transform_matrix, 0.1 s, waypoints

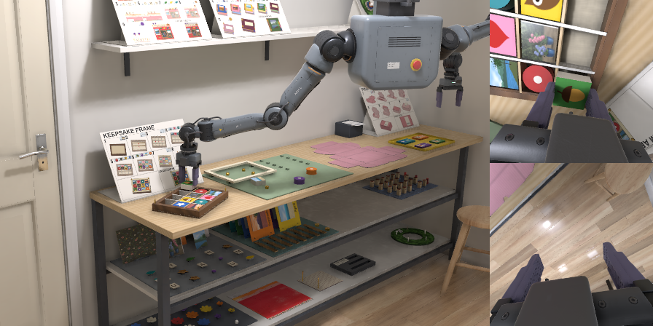R 389 -533 304, 0 0 -100, 0 -100 0, 94. L 249 754 65, 0 0 -100, 64 77 0, 49. Base. Camera -2294 1259 908, 92 -27 -28, -28 -96 1
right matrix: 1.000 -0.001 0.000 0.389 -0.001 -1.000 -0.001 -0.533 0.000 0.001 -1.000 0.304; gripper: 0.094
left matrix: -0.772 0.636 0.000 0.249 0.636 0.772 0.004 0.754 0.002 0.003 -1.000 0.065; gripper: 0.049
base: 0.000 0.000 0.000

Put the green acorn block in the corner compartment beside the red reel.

right matrix: 1.000 -0.001 0.000 0.389 -0.001 -1.000 0.000 -0.532 0.000 0.000 -1.000 0.304
left matrix: -0.770 0.639 -0.003 0.249 0.639 0.770 -0.004 0.755 -0.001 -0.005 -1.000 0.048; gripper: 0.039
